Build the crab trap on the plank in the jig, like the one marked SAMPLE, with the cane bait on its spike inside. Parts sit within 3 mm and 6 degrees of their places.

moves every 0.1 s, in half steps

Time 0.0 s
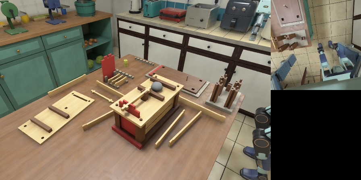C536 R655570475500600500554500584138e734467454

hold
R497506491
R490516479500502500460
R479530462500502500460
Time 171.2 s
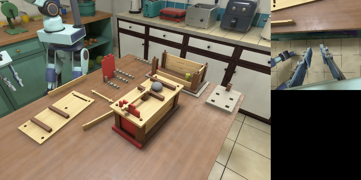C536 R333629436528595487457501410030e306500507

B543480519
B539482517
B535483515
B530485513
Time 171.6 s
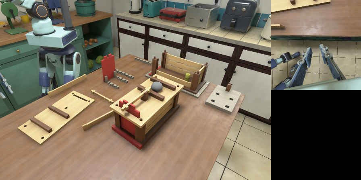C536 R328629421528595489462501408030e298500490

B524488511
B519491508
B513493506
B508496503
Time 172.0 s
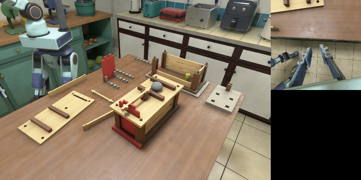C536 R326629413529595490464501407030e294500481

B503498502
B502498505
B504496514
B508492524
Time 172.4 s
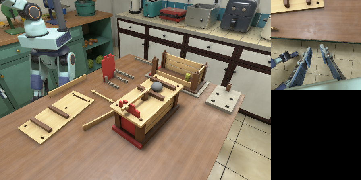C536 R328629412529595490466500406030e294500479

B512489533
B515486540
B517484548
B520482556
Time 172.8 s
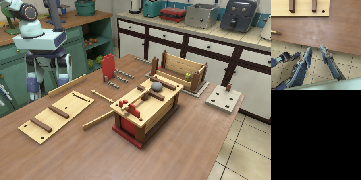C536 R338629407530595493477500403030e296500470

B522480563
B524478569
B525477573
B527476577
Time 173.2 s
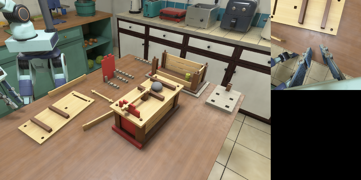C536 R356629403531595500498500400030e303500456

B528476578
B529475580
B529475580
B528475580
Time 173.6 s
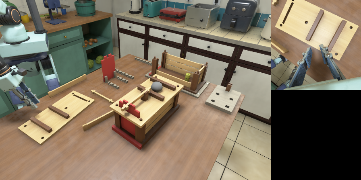C536 R376629402530595506519500402030e314500441

B527476577
B526477574
B525478571
B524479567
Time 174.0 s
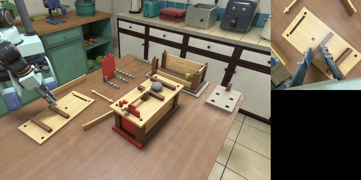C536 R399629408527595514544501410030e327500430

B521480561
B518483554
B516485547
B514488539
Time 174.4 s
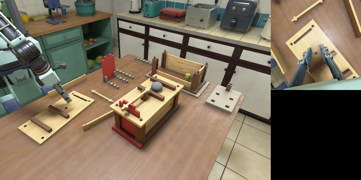C536 R414629414524595518559500419030e339500425

B510490529
B507493521
B503496511
hold
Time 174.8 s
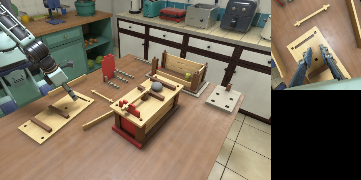C536 R419629417523595520564501423030e344500423

hold
hold
hold
R514502489
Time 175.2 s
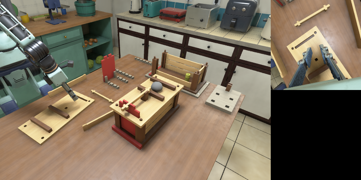C536 R419629418523595520564500423030e343500423

R529502475
R544504462
R560504453
R573506443
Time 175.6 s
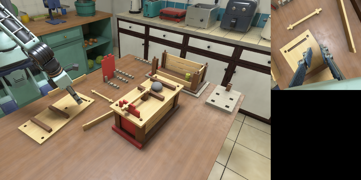C536 R428629410523595520564501423030e349507420

R579508435
R579508435
R574506439
R562504449
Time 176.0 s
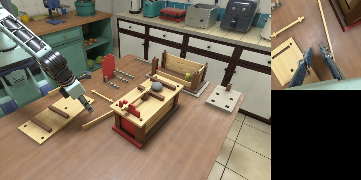C536 R445631396522595521564502423030e360524418

R550504457
R537502469
R526502481
R513500490
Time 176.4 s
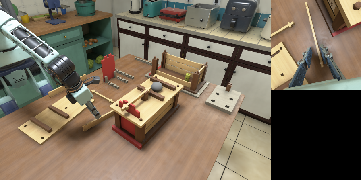C536 R453631389523595520564501423030e366536419

hold
R501500499
hold
hold
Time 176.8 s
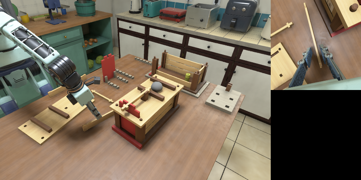C536 R454631388523595520564501423030e367537419

R500514500499500499500
R500528500
R499540501499502499500
R500542500
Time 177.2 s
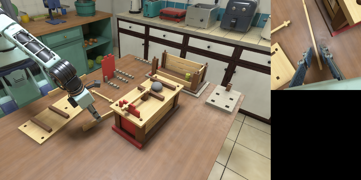C536 R454637388524595519564499423030e367539418

R500534500
R500524500
R500512500
R500504500
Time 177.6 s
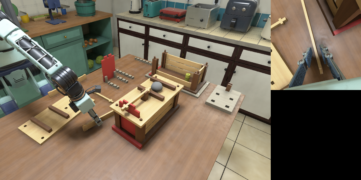C536 R453642389524595519563499423030e367542418

hold
R500500500500500500470
hold
hold
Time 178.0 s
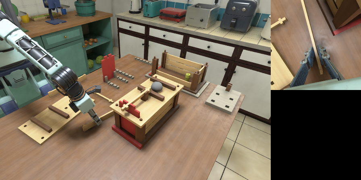C536 R453642388524595519563499423011e367542418

hold
hold
hold
hold
hold
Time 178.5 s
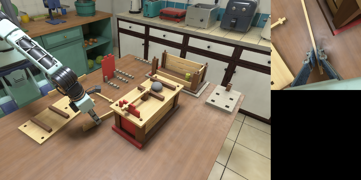C536 R453642388524595519563499423007e367542418

R500484500
R500466500
R500442500
R500428500
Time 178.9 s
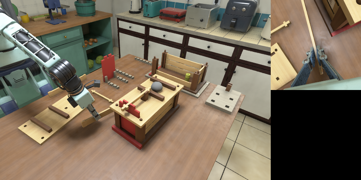C536 R453635388525595518563499422007e366537418

R500408500
R500396500
R499388501
R497394506501502501500
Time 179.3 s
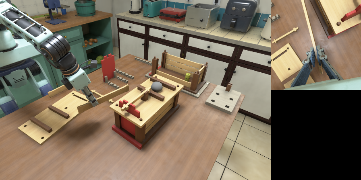C536 R453611389525595518563498422007e364525420

R486412520501522501500
R471434536500546500500
R463458542500560500500
R463472539501566499500
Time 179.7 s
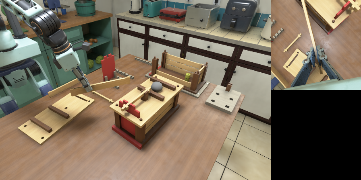C536 R447598396530595508532498405007e355504428

R470484535503568500500
R471486534501568501500
R471486534501568501500
R468486534501568501500
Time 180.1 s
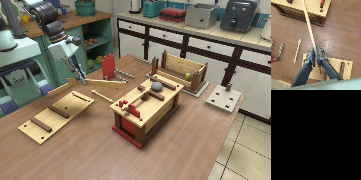C536 R441595403531595493480499402007e351488443

R467488535500566500500
R468488536500564500500
R473488532501552501500
R478490524500534503500
